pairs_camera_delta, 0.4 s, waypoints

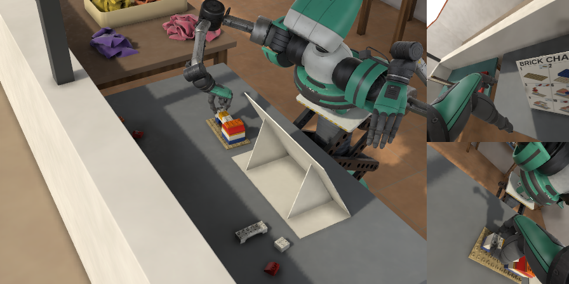R 27 -123 1943, 1 79 61, 92 -25 31, 14, tips 15 27 124, 16 67 125, 6 45 63, -10 43 56, -22 42 51. L 446 -33 1398, 0 78 63, 44 -56 70, 96, tips 15 12 123, 21 -106 124, 4 -106 125, -13 -107 122, -28 -104 102. Base. Camera 1189, 0 -78 -63

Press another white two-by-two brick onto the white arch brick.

R: position x=+0 y=+0 z=+0 rotation rx=+0.2 ry=+0.0 rz=-0.1 grip=+6 thumb thumb_x=+0 thumb_y=-5 thumb_z=+0 index index_x=+0 index_y=+4 index_z=+0 middle middle_x=+0 middle_y=+0 middle_z=+0 ring ring_x=+0 ring_y=+0 ring_z=+0 little little_x=+0 little_y=+0 little_z=+0 | L: position x=-1 y=+0 z=-1 | base forward=+0 left=+0 turn_left=+0.0
